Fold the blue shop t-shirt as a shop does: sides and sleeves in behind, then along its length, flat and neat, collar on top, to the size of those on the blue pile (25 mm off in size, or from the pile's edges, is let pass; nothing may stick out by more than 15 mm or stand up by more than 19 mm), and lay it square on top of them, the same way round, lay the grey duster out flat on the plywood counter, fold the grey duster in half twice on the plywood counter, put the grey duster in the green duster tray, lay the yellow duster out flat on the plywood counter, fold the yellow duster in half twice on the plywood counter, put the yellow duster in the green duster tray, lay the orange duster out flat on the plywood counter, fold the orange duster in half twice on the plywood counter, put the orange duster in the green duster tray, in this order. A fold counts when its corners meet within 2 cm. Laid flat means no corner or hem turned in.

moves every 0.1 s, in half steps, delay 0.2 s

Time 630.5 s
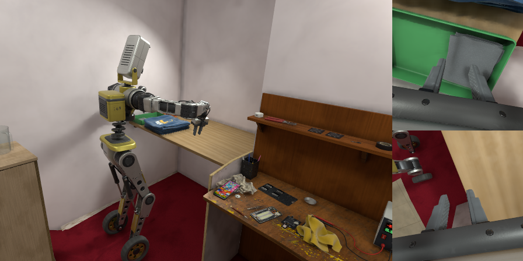C519 R508635624485597521581500559030e494574544 L390639781514598516431521431040e335615725

Le494488504
L500500500
hold
L503496497
L521480482501500498500e504494506
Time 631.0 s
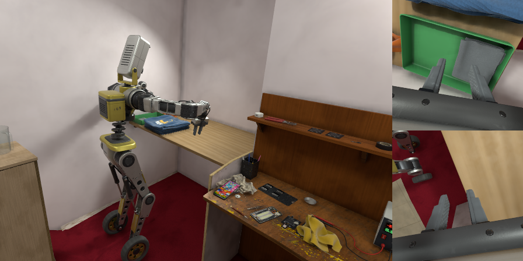C519 R508635624485597521581500559030e494574544 L393630780519596520433527431040e331606728

L538462465e506478513
L548456455503500499500e507468517
L550458454503500497500e509466518
L551466452e516474516
L552472450501500498503e522478516
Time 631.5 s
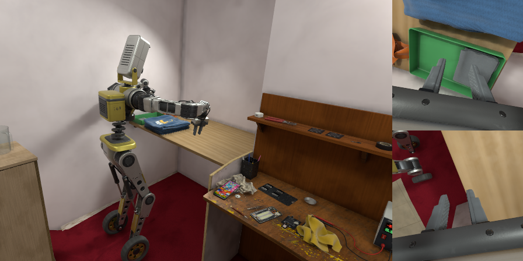C519 R508635623485597521581500559030e494574544 L402622773520596522433529431040e333602731

L553480447e528482516
L554484445e531484515
L554486438e531484515
L551488433499500497503e535482515
L549490428e538480513
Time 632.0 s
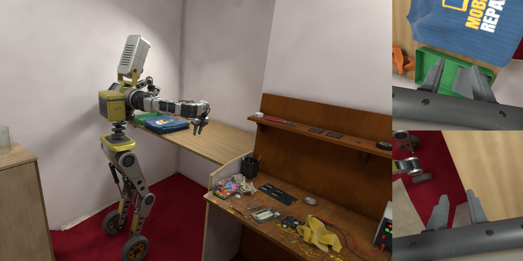C519 R508635624485597521581500559030e494574544 L416615758521595522434531431043e339596735

L548490426e540470514
L549492422e544470513
L548494417500502500504e553468512
L547494415e562468509
L543496420e566472504
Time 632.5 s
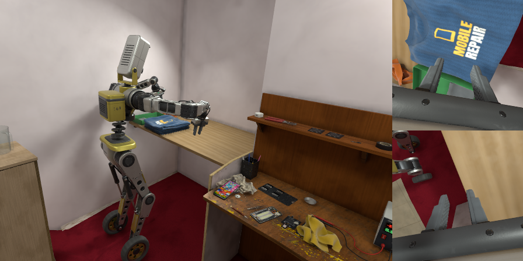C519 R508635624485597521581500559030e494574544 L429613737522595522434531431050e350590739

L527498448e544482501
L510500482498500499500
hold
hold
hold
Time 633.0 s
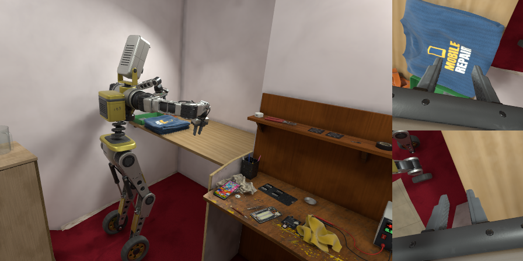C519 R508635624485597521581500559030e494574544 L436612724521595522434531432050e363584740

B500500496
B500500490
B500500483
B500500475
R501500498 B500500468
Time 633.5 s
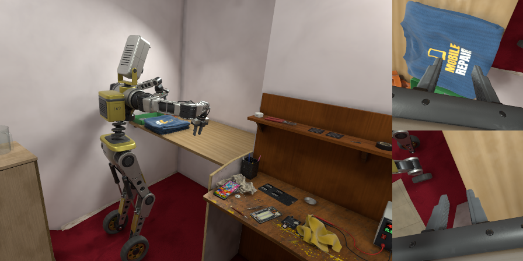C519 R508635621485597521582500557030e493574542 L438612723522595521432531433050e364584741

B500500461
B500500455
L501500498 B500500449
B500500444
B500500439
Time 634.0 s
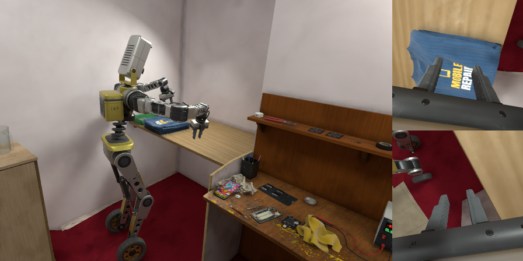C519 R507635603488597523589500545030e483574529 L453612714525595518424531443050e380584742

B500500434
R499500497 B500500429
B500500425
L501500498 B500500423
B500500421
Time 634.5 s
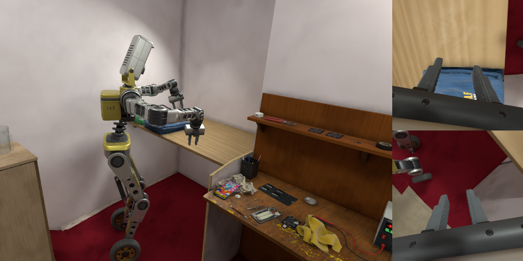C519 R500635573494597525598500522030e459574508 L475612694528595512412531464050e410584740

B500500418
B500500417
B500500416
B500500416
B500500417
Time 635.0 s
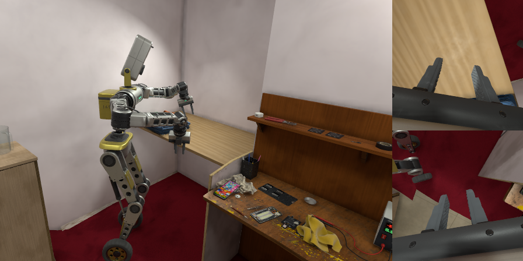C519 R482635540502597526600500491030e423574490 L494612663531595502405531492050e447584726

B500500419
B500500420
B500500423
B500500426
B500500430
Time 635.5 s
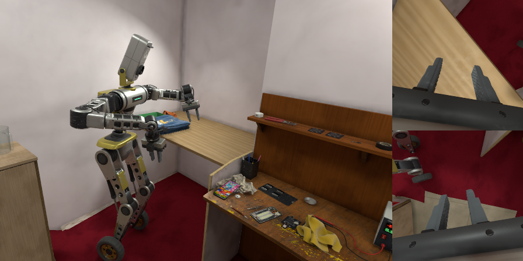C519 R454635514510597524592500461030e382574485 L503612627530595493407531522050e478584701

B500500434
B500500439
R502500501 B500500444
L502500501 B500500450
B500500456
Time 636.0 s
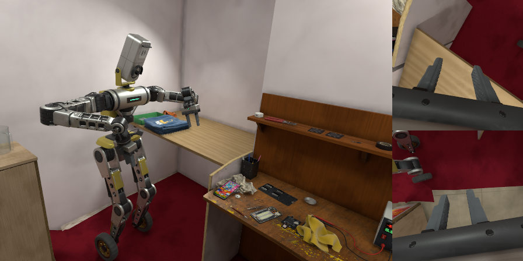C519 R424635499516597520578500438030e343574491 L502612594527595485417531546050e499584670

B500500462
L499500502 B500500469
B500500476
R502500501 B500500483
L501500503 B500500491
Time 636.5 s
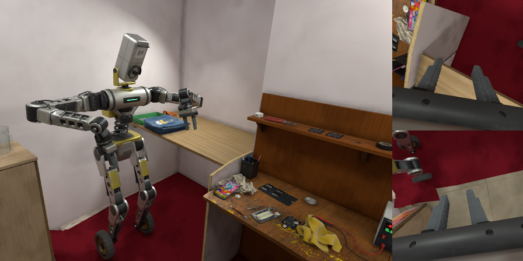C519 R409635495519597518570500428030e329574497 L498612580525595482423531556050e505584656

R502500501 B502500495
B508500489
B518500475
R499502497 L501500496 B528499460
B537498447
